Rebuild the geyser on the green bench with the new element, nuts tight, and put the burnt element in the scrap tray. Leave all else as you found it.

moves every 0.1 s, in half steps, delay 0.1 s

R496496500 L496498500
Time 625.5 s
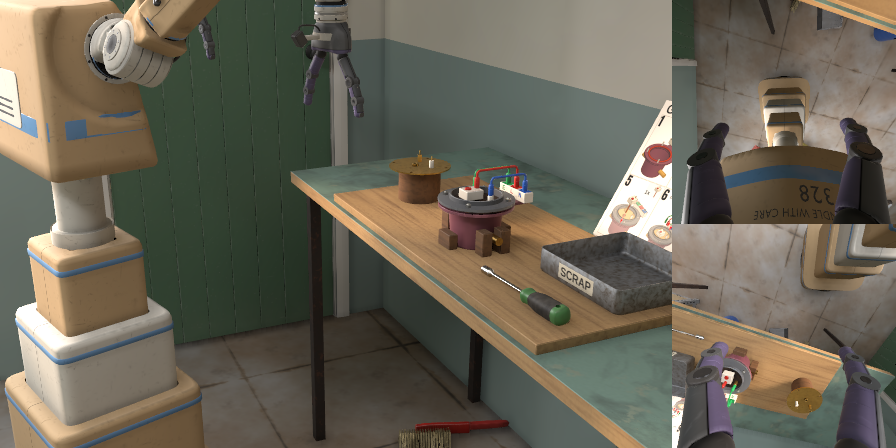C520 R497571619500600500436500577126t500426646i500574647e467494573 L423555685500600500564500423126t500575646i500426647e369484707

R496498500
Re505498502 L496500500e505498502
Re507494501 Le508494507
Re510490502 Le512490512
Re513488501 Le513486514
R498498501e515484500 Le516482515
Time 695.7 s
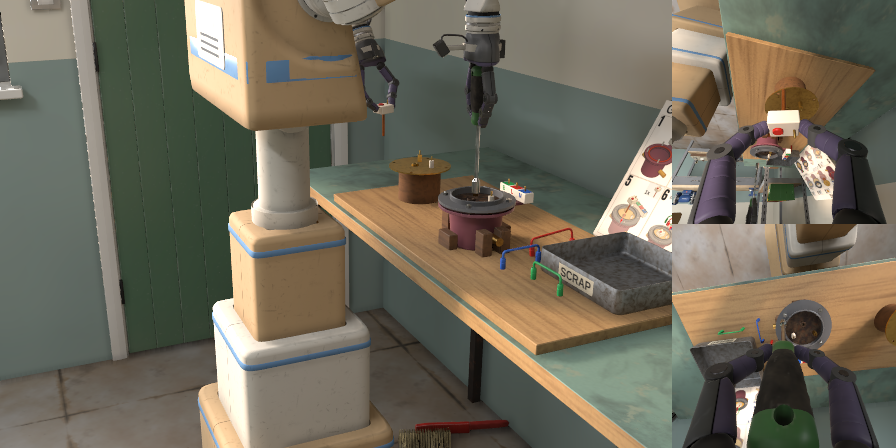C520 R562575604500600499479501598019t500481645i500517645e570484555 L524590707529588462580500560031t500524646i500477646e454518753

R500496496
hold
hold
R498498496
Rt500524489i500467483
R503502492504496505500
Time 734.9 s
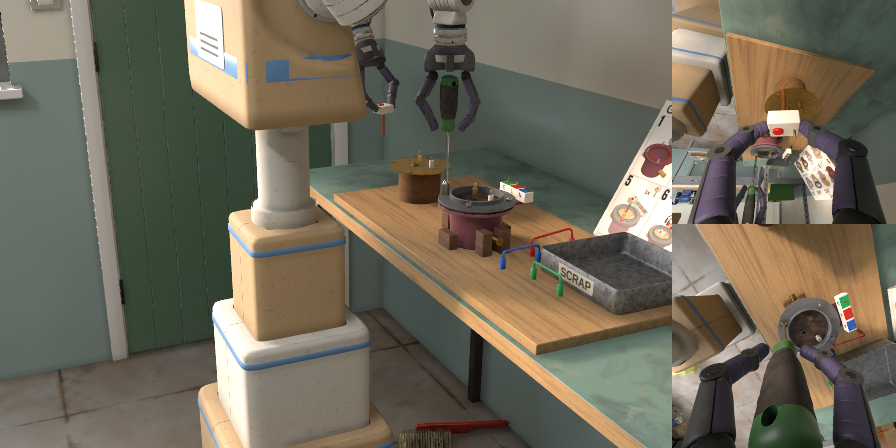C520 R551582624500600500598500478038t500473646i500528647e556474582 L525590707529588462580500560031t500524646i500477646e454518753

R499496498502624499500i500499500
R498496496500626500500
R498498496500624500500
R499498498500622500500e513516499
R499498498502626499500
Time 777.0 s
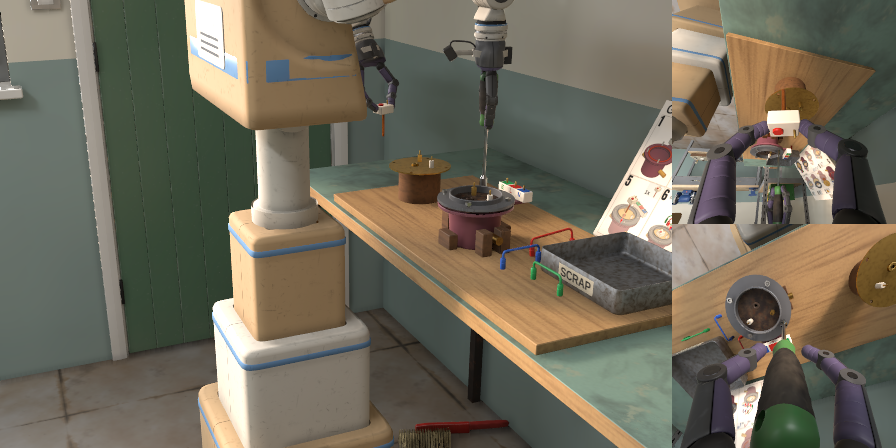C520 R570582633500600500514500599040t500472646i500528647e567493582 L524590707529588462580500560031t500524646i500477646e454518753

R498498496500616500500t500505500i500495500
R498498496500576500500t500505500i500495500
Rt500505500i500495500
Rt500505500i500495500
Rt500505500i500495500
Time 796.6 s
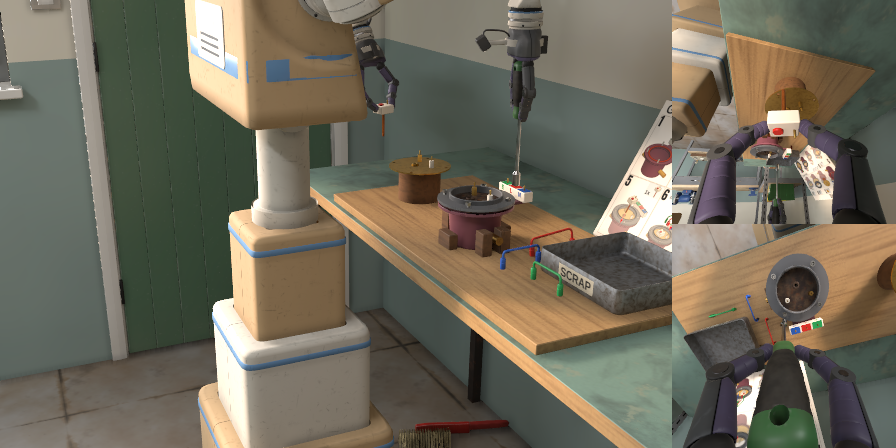C520 R582575613500600499493501600020t500481646i500518646e570486563 L524590707529588462580500560031t500524646i500477646e454518753

R482514471520484495500
R484512470518484496500
R483514473518484496500
R485514476516484497500
R491510484511490500500
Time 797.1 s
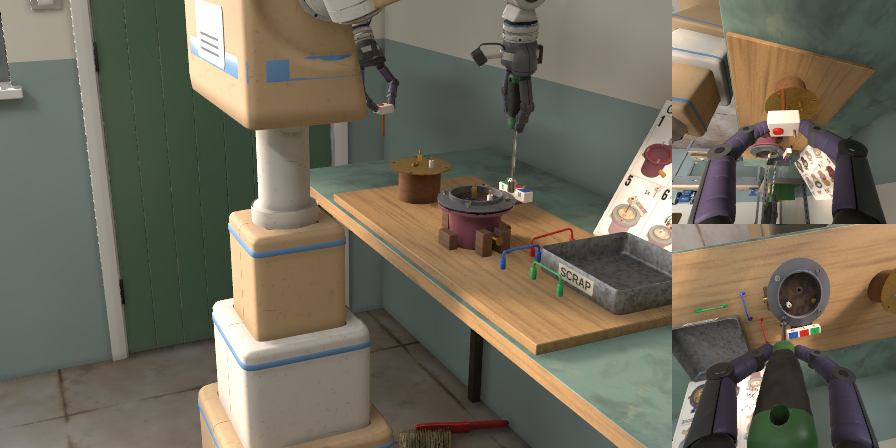C520 R578578607503599515480486597020t500481646i500518646e573489547 L524590707529588462580500560031t500524646i500477646e454518753

R494508492
R497506497t500526487i500465482
R497506499
R499504498500502500500
R499504498500504500500
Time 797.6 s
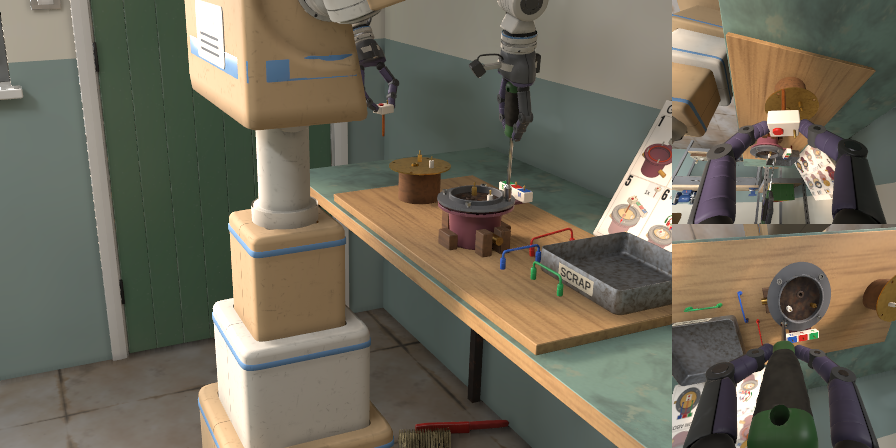C520 R577581606503598519476482595020t500481646i500518646e573492542 L524590707529588462580500560031t500524646i500477646e454518753

R502502499500506500500
R503500501501510502500
R503500503501512502500
R504500505501512502500
R503500507498504501500
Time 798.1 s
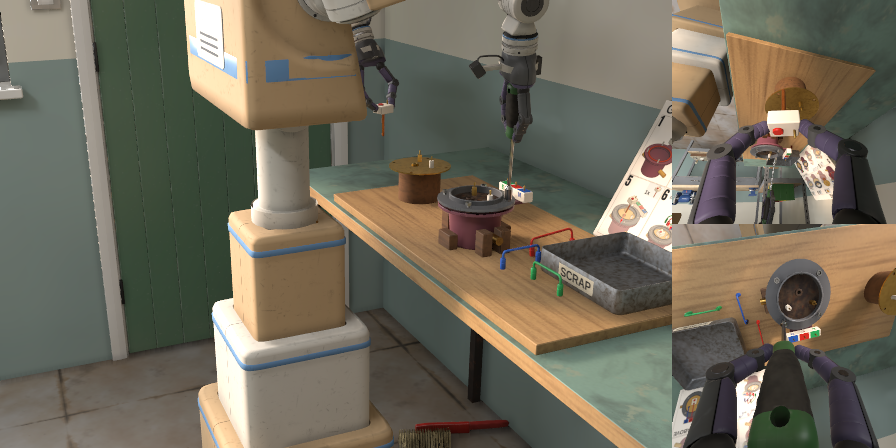C520 R578582606503598519482482597019t500481645i500518646e574493543 L524590707529588462580500560031t500524646i500477646e454518753

R500498511493492499500
R499498513490486498500
R499498513490486498500
R501496513490486498500
R500496511491486500500
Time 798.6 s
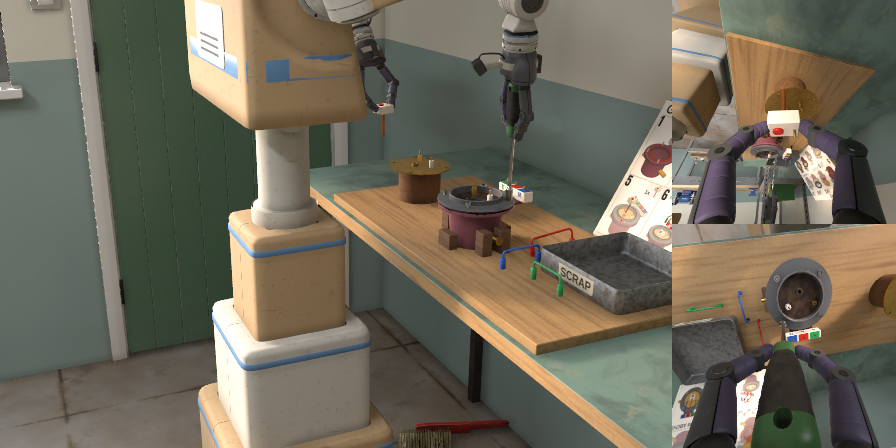C520 R579582609502599513478488597020t500481645i500518646e574492550 L524590707529588462580500560031t500524646i500477646e454518753

R501496513489486500500
R500498511490486498500
R499498512490486498500e491490544
R497498508491488500500e491492539
R497500503494492501500
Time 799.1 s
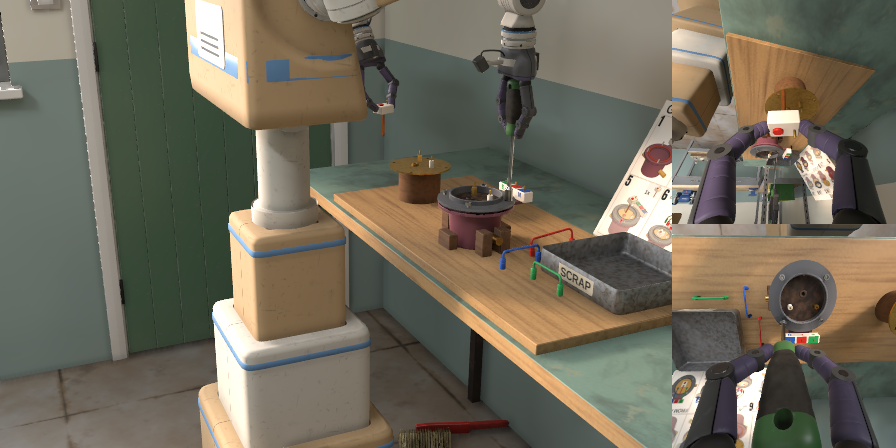C520 R579582612501600503465497594020t500482645i500518646e572490561 L524590707529588462580500560031t500524646i500477646e454518753

R496500500496496500500
hold
hold
hold
R498500495500450500500
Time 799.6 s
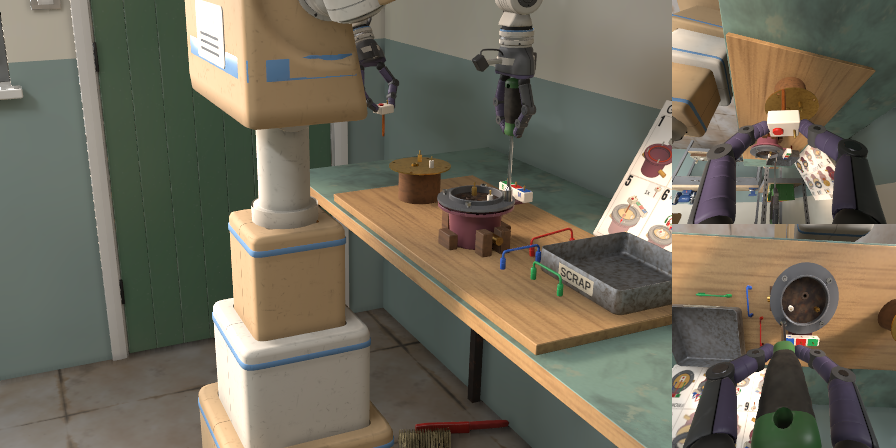C520 R579582613501600500462501592020t500482645i500518646e571489564 L524590707529588462580500560031t500524646i500477646e454518753

R498500495500400500500
R498498496499378498500e490480511
R498498496499376498500
R498498496499376498500
R500498496499374498500e488482512
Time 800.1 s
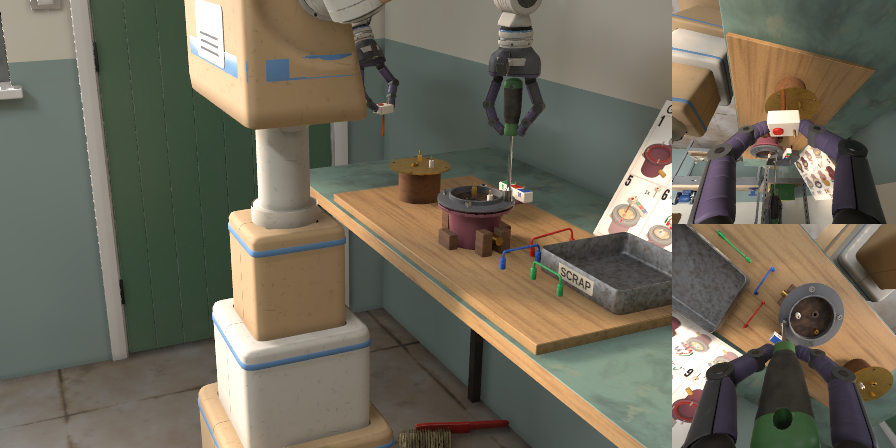C520 R578582613501600501408501540019t500482645i500518646e570486565 L524590707529588462580500560031t500524646i500477646e454517753

R500498496499372498500e493492510
R501498497499374498500
R499498498501374497500e501504502
R499498498501374497500
R499498498501374497500e503506501
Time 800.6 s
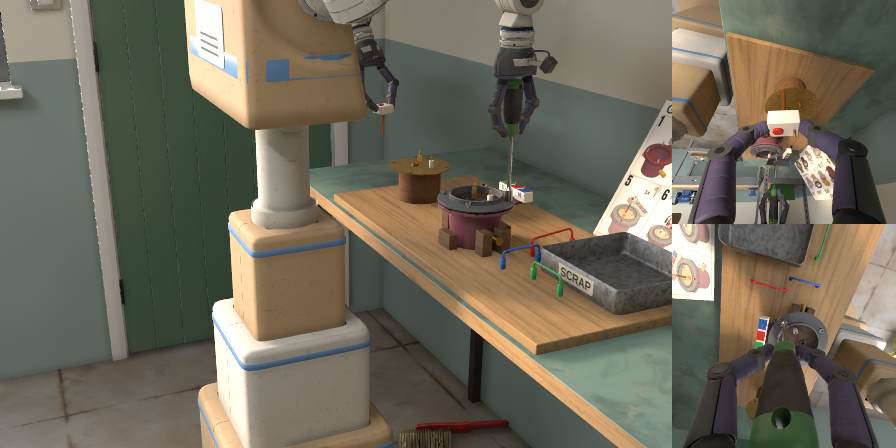C520 R579582613500600501423501436019t500482645i500518646e568483566 L524590707529588462580500560031t500524646i500477646e454518753

R499498498501374497500
R499498498501376497500e504506498
R499498498501372497500
R501498497502376499500e503506501
R499498498502374499500
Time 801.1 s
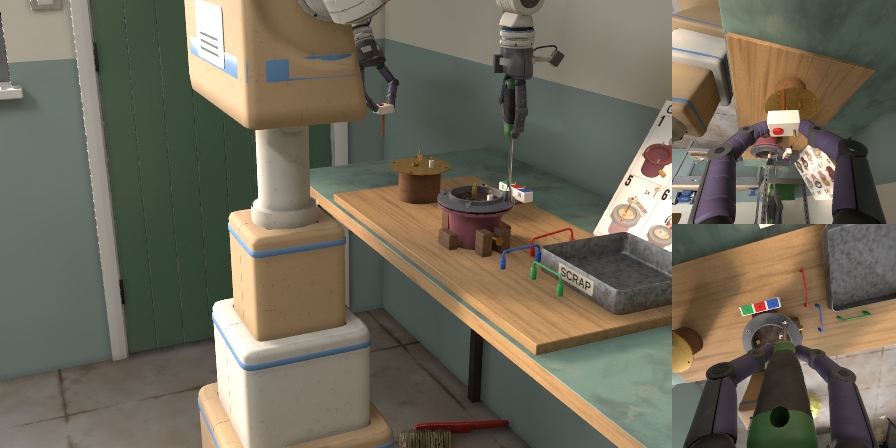C520 R579583613500600501523501403019t500482645i500518646e569483566 L524590707529588462580500560031t500524646i500477646e454518753

R499498498502374499500e503506501
R499498498502374499500t500519491i500472487
R499500498502374499500t500507498i500490497
R497498499502392499500t500499500i500501500
R497498497500472500500t500497500i500503500
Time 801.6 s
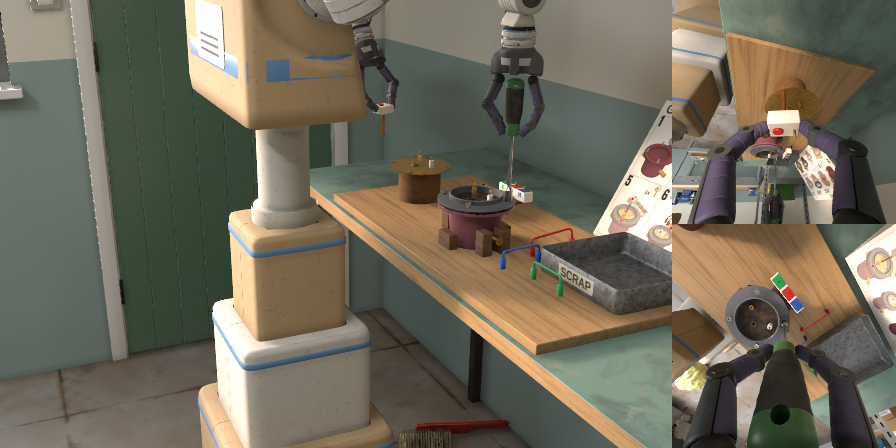C520 R579583613499600500597501477020t500481645i500518647e568482567 L524590707529588462580500560031t500524646i500477646e454518753

R498498496500564500500t500496500i500505500
R498498496502612499500t500491500i500509500
R498498496502624499500
R498498496500626500500t500496500i500504500
R498496496500624500500
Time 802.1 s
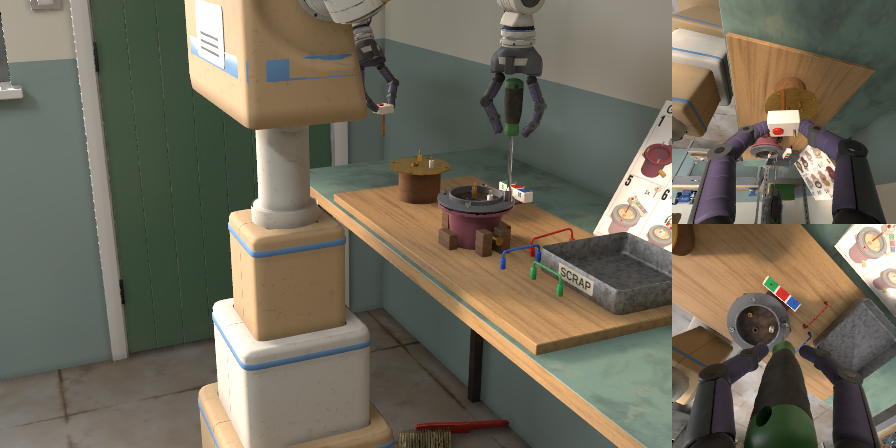C520 R579582613500600501580501440038t500472646i500527647e569484565 L524590707529588462580500560031t500524646i500477646e454518753

R498496496500626500500e506516499
R498496496500624500500
R497496497500622500500
R497496497500624500500
R498498496500626500500
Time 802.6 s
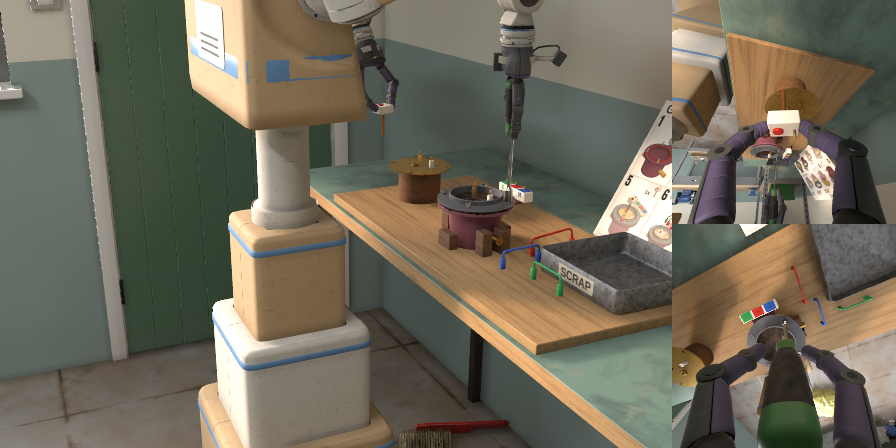C520 R579582613500600501483501401040t500472646i500528647e571489563 L524590707529588462580500560031t500524646i500477646e454518753

R499498498500626500500
R499498498500622500500e502506504
R498498496500622500500e498498505
R497498497500626500500e498496505
R497498497501624502500e499498503
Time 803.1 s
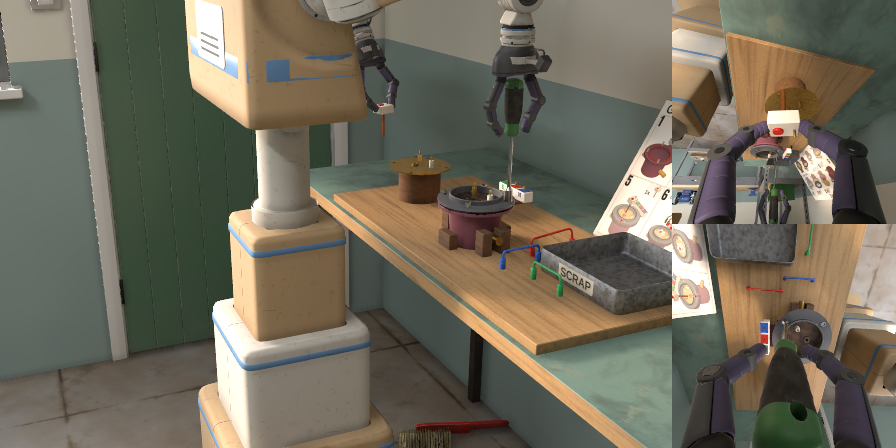C520 R579582613501600500404501471040t500472646i500528647e573492563 L524590707529588462580500560031t500524646i500477646e454518753

R498498496501624502500e499498503
R498498496500624500500e500502504
R498498496500626500500
R499498498502624499500e499500503
R498498496502622499500
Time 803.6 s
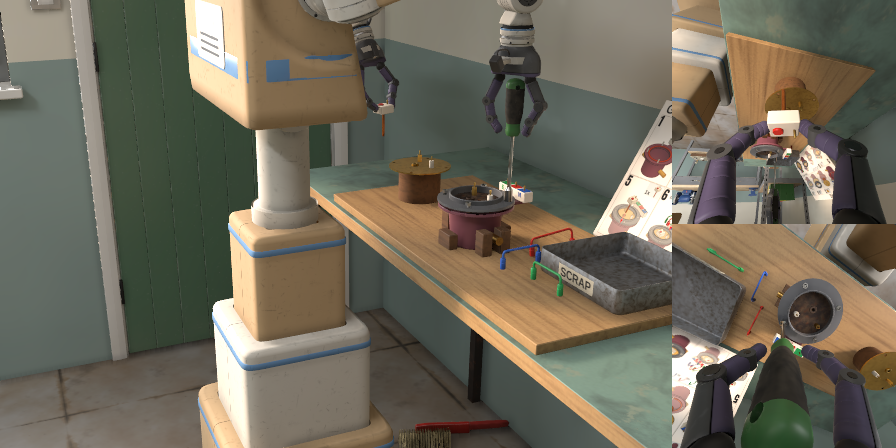C520 R579582613500600500431500572040t500472646i500528647e573492563 L524590707529588462580500560031t500524646i500477646e454518753

R498496496500624500500e498496505
R498498496501624502500
R498498496501624502500t500505500i500494500e501502502
R498498496503624501500
R498498496500614500500e497494503
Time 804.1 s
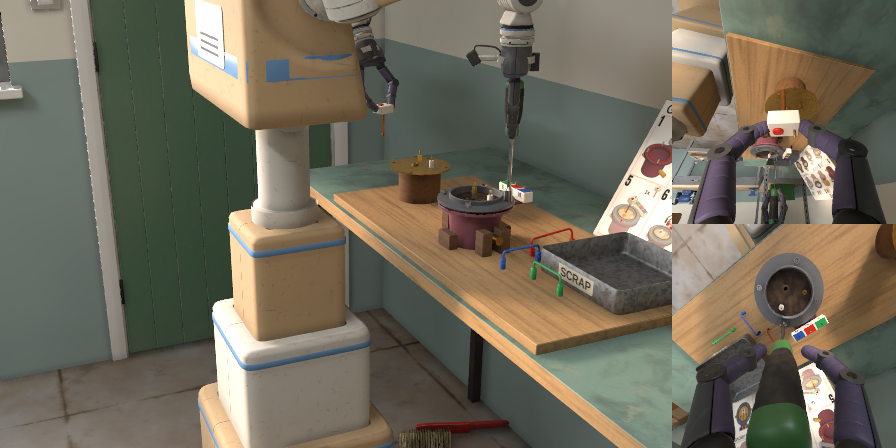C520 R579582613500600500533500595038t500473646i500527647e573493563 L524590707529588462580500560031t500524646i500477646e454518753

R498500496500574500500t500505500i500494500
Ri500494500
R497496499502506499500t500504500i500494500
Rt500501500i500498499
R498498496t500510496i500485494
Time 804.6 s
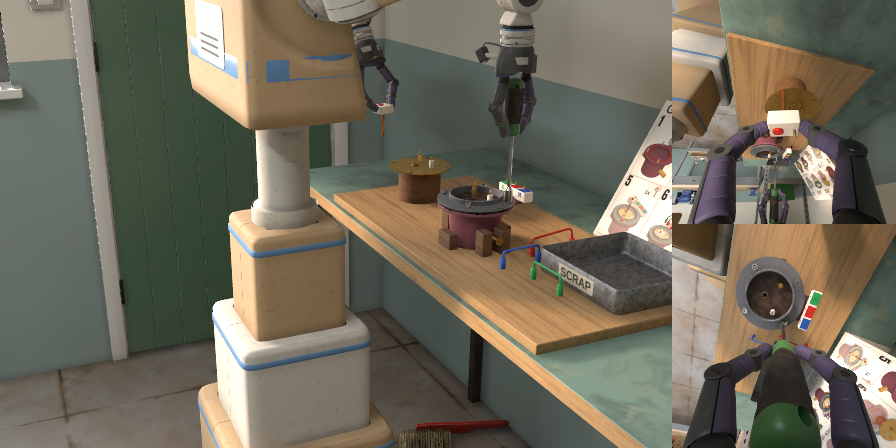C520 R579582613500600500577500563024t500479646i500520647e573492563 L524590707529588462580500560031t500524646i500477646e454518753

R498498496500492500500t500519492i500472487
R498498496500450500500t500521491i500470485
R498496496500406500500t500518493i500473488e493482508
R498496495500382500500t500517493i500476489
R498496496500378500500t500515494i500477490
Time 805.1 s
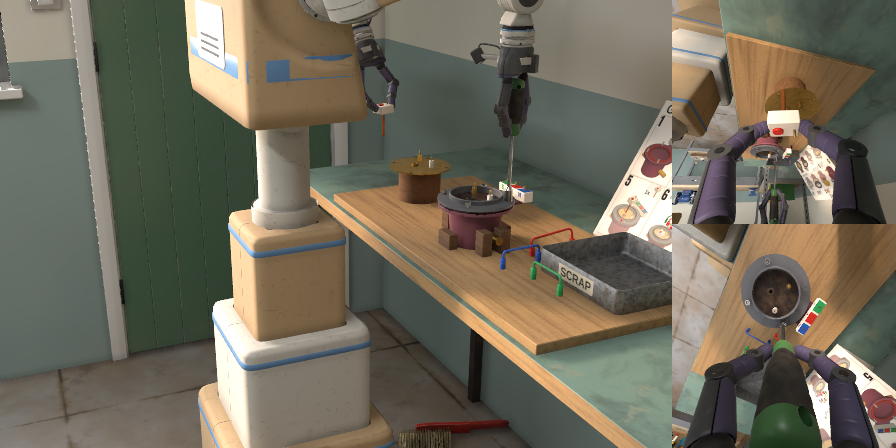C520 R579582613500600501553499585021t500481645i500518646e572490563 L524590707529588462580500560031t500524646i500477646e454518753

R498496496500378500500i500478491
R498496496500376500500t500514495i500479492e488478512
R500498496500376500500i500480492
R500498496500376500500t500513495
R498498496500376500500
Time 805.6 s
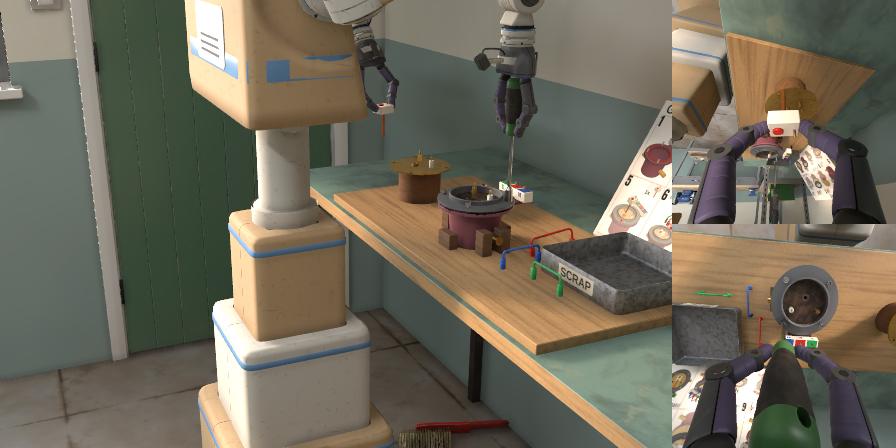C520 R579582613500600500450500586021t500480646i500518646e570485565 L524590707529588462580500560031t500524646i500477646e454518753

R498496496500378500500i500481492
R500496496500376500500e498498510
R500498496500378500500
R499498498500374500500e501504506
R499496498500376500500
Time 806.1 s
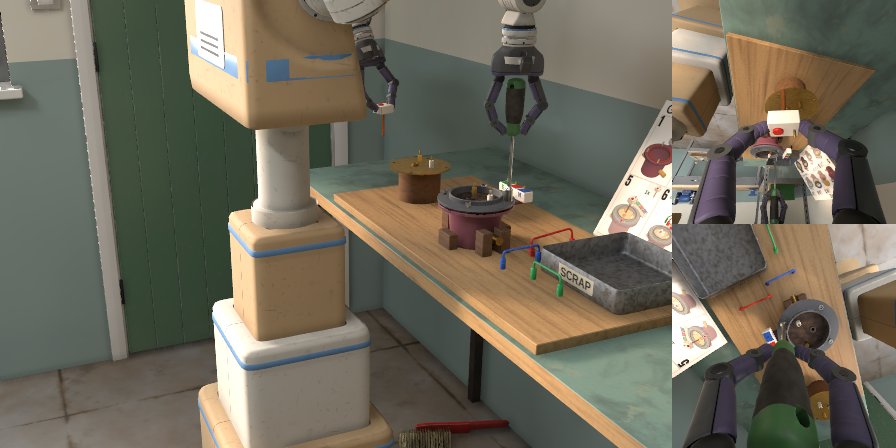C520 R579582613499600500400499494021t500480646i500518646e568483566 L524590707529588462580500560031t500524646i500477646e454518753

R499498498500374500500e502508504
R499498498502378499500
R499498498502378499500e501504502
R499496498500376500500
R498496496500376500500e502504504
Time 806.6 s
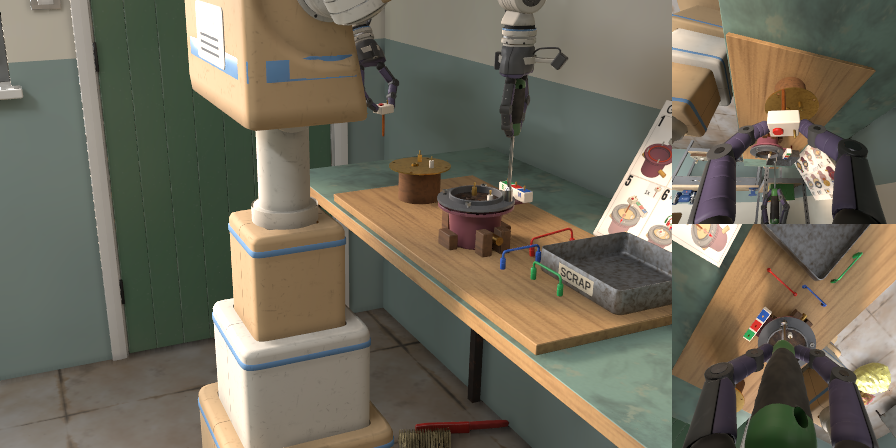C520 R579582613500600499459499409021t500480646i500518646e568483567 L524590707529588462580500560031t500524646i500477646e454518753

R497496497500376500500
R497498497502376499500e502502499
R497498499502376499500
R497498497500376500500e504506498
R498496496500376500500t500510497i500486495
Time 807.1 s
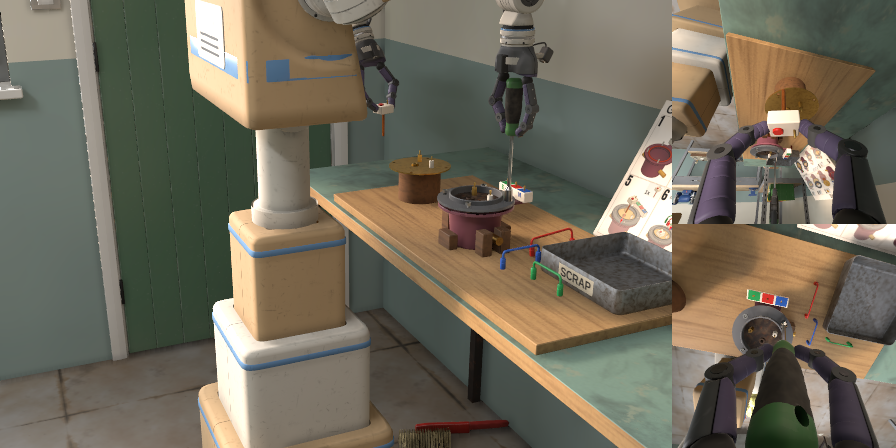C520 R579582613501600500562499421021t500480646i500518646e568482567 L524590707529588462580500560031t500524646i500477646e454518753

R498496496501378502500t500503499i500495499
R498498496500392500500t500499500i500501500
R497498497500472500500t500497500i500503500
R498498496500562500500t500495500i500505500
R498498496501614502500t500492500i500509500
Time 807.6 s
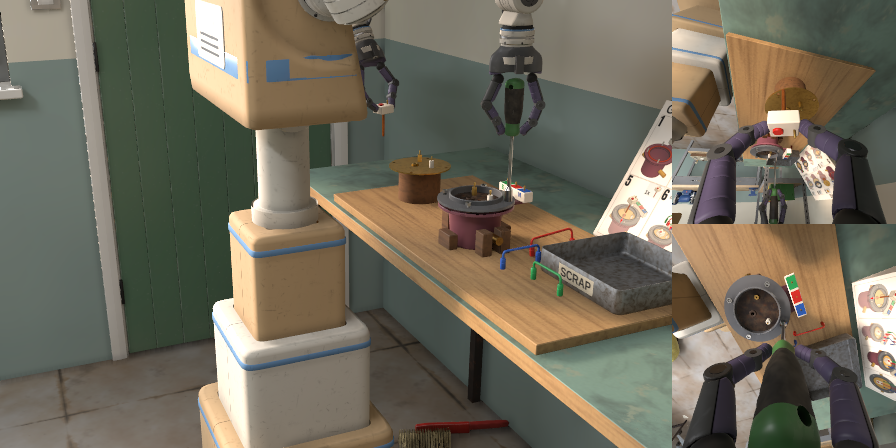C520 R579582613501600500600499494025t500478646i500520647e567481567 L524590707529588462580500560031t500524646i500477646e454518753

R500498496501622502500t500495500i500507500
R500498496500624500500
R498498496500624500500
R497498497500624500500
R499498498499622498500
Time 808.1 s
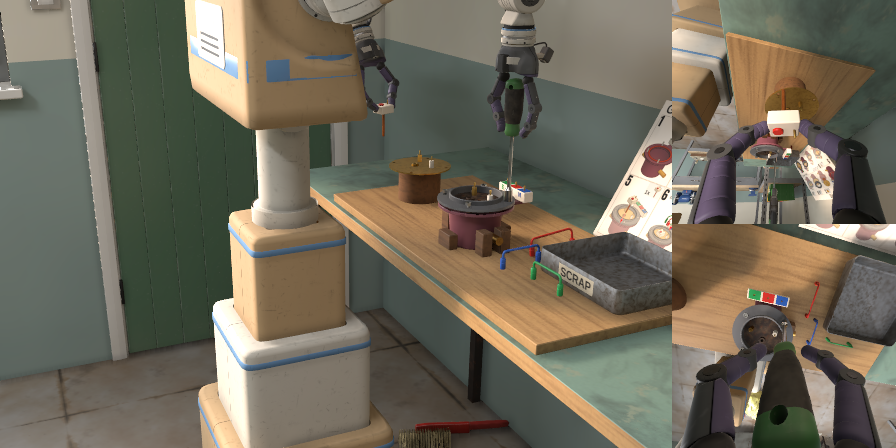C520 R579582613500600500544500410039t500472646i500528647e570486565 L524590707529588462580500560031t500524646i500477646e454518753

R498498496499624498500
R497498497500624500500e506516499
R497498497500622500500
R497498497500624500500e502508504
R498498496500626500500e501504502
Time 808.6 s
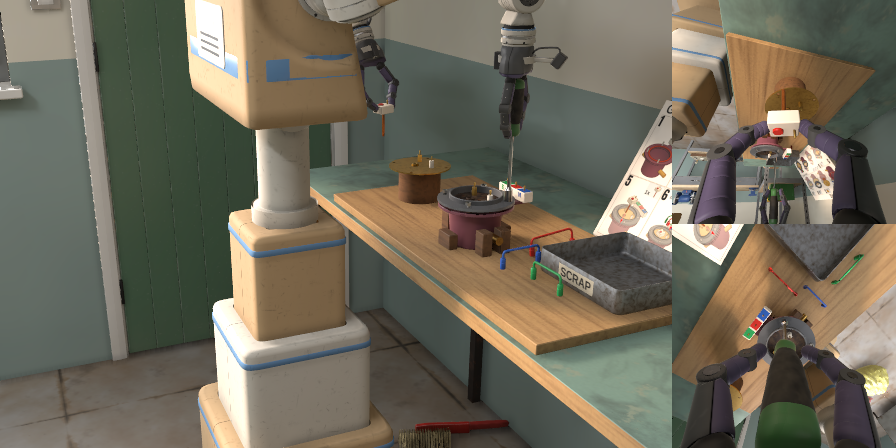C520 R579582613500600500442500419040t500472646i500528647e572491563 L524590707529588462580500560031t500524646i500477646e454518753

R499498498500624500500
R499498498500624500500e500502504
R498498496499624498500
R498496496499624498500e498496505
R498498496500626500500
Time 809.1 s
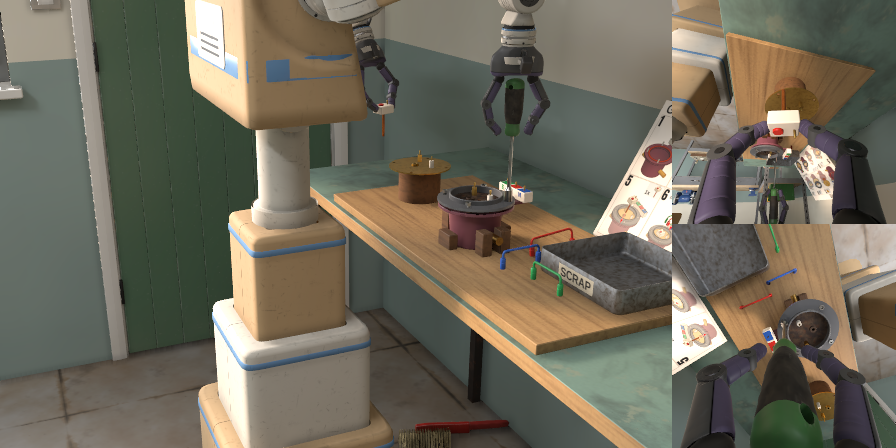C520 R579582613500600500401500514040t500472646i500528647e573492563 L524590707529588462580500560031t500524646i500477646e454518753

R498498496500626500500e497494503
R498498496500622500500
R498496496502622499500e497496503
R498498496502624499500e499500503
R498498496500624500500e500500504
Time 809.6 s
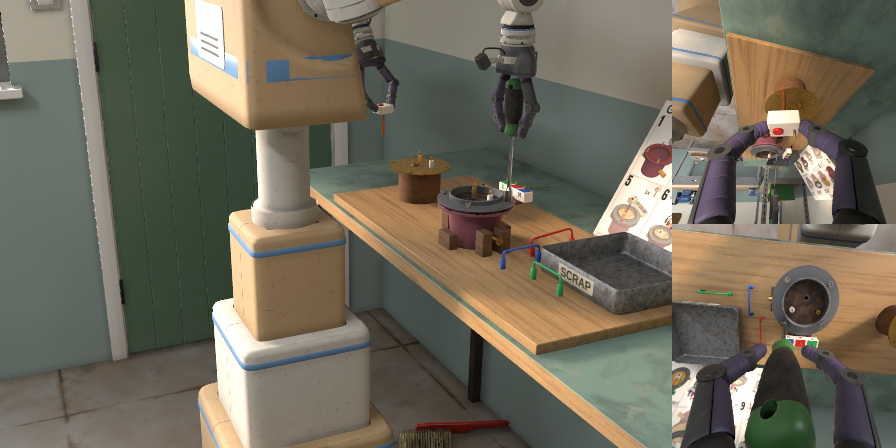C520 R579582613500600500468500595040t500472646i500528647e573492563 L524590707529588462580500560031t500524646i500477646e454518753

R498498496500626500500t500505500i500495500e500502504
R499498498500624500500
R498498496500616500500t500505500i500495500
R498498496502574499500t500505500i500495500
R497498497502532499500t500505500i500495500
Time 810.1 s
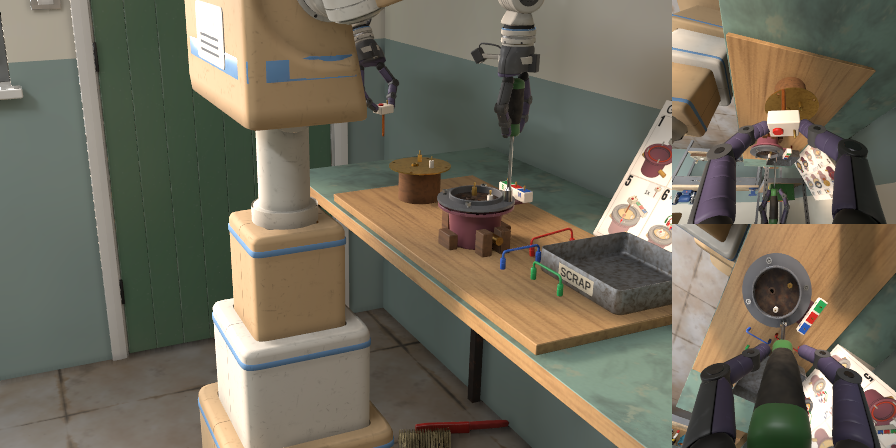C520 R579582613500600499568501573030t500476646i500524647e573493563 L524590707529588462580500560031t500524646i500477646e454518753

R497498497500506500500t500505500i500495500
Rt500505500i500495500
Rt500500501i500498500
R498498496500492500500t500504498i500492497
R498498496500450500500t500509496i500485494e496488506
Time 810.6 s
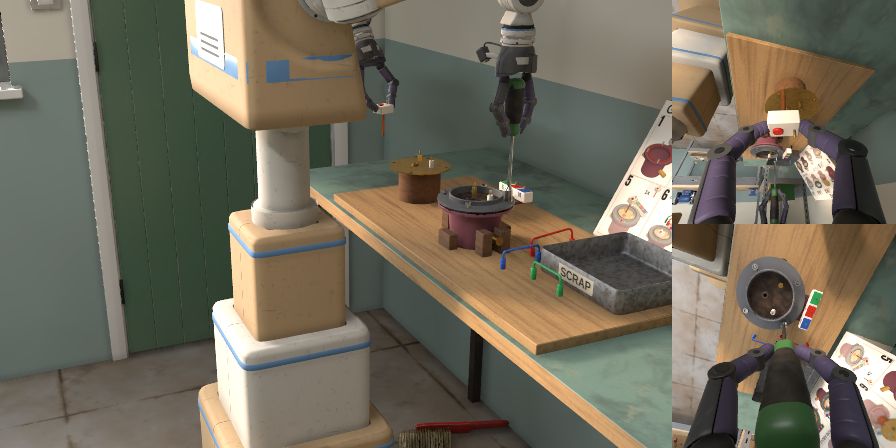C520 R579582613500600500578500563021t500482647i500519647e573494563 L524590707529588462580500560031t500524646i500477646e454518753

R498498496500406500500t500513494i500480492
R499496498500382500500i500482493
R499498498500380500500t500513495i500481493e491480509
R501496497500378500500
R498496496500376500500
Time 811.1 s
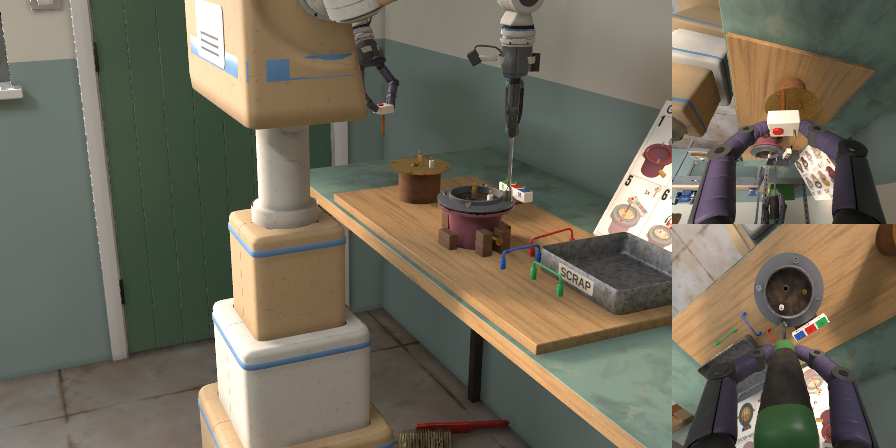C520 R579582613500600499514501599018t500483645i500518646e572490564 L524590707529588462580500560031t500524646i500477646e454518753

R498498496500376500500
R498498496500376500500e489478509
R498496496500378500500
R499496498500378500500
R499498498500376500500
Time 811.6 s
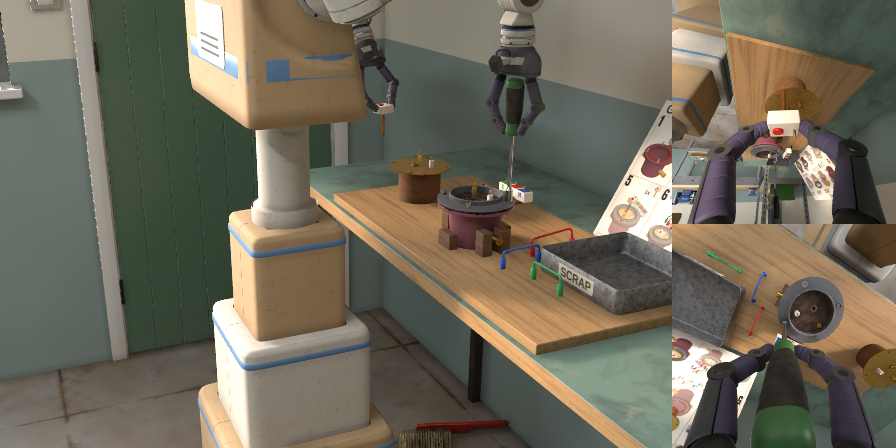C520 R579582613500600500419501558018t500482645i500517646e569485565 L524590707529588462580500560031t500524646i500477646e454518753

R499498498500378500500e494492507
R498498496500378500500e499498503
R498496496500376500500e501502502
R498496496502376499500
R497498499502378499500e499502503
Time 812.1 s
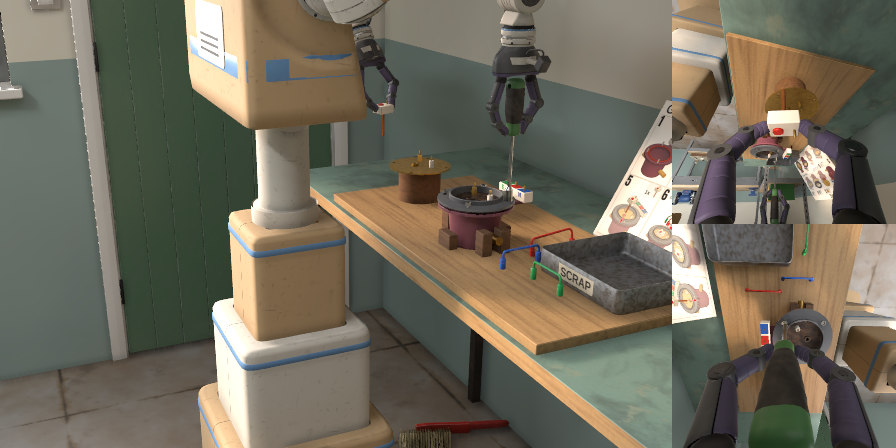C520 R579582613500600500411500454018t500482646i500517646e568483566 L524590707529588462580500560031t500524646i500477646e454518753

R497498499499376498500e503506501
R497498497499376498500
R498496496500376500500e503504501
R498496496500376500500
R498498496500378500500e502504499
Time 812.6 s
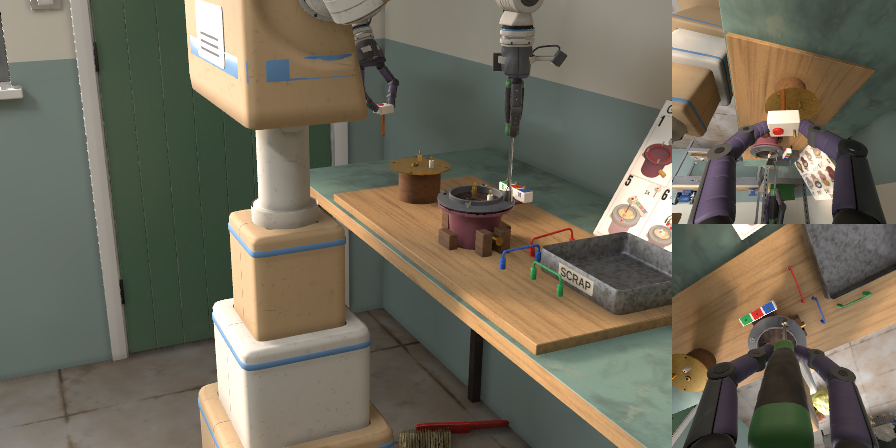C520 R579582613500600500499500400018t500482646i500517646e568483566 L524590707529588462580500560031t500524646i500477646e454518753

R497498497500376500500
R498498496501376502500e502504499
R498496496500378500500t500510497i500486495
R498498496500378500500t500503499i500495499
R498498496500390500500t500499500i500501500
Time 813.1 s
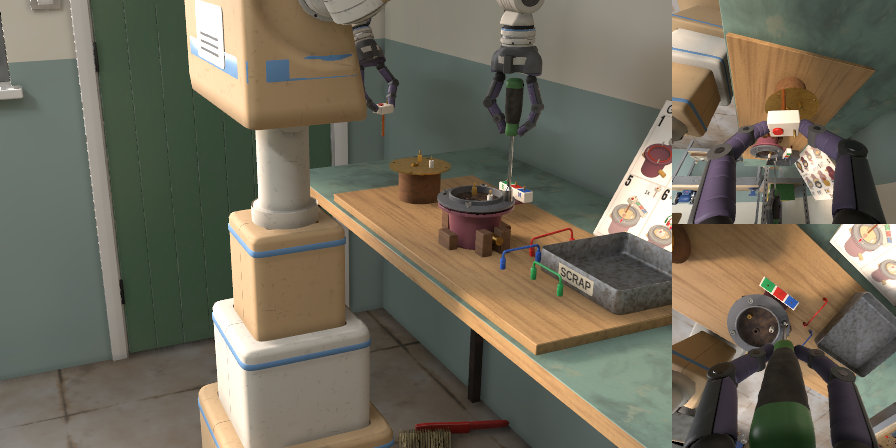C520 R579582613500600500588500452018t500482646i500517646e568482566 L524590707529588462580500560031t500524646i500477646e454518753

R498498496501474502500t500497500i500503500
R498498496500564500500t500495500i500505500
R500498496502614499500t500490500i500510500
R498498496500626500500t500492500i500508500
R498498496500624500500i500505500
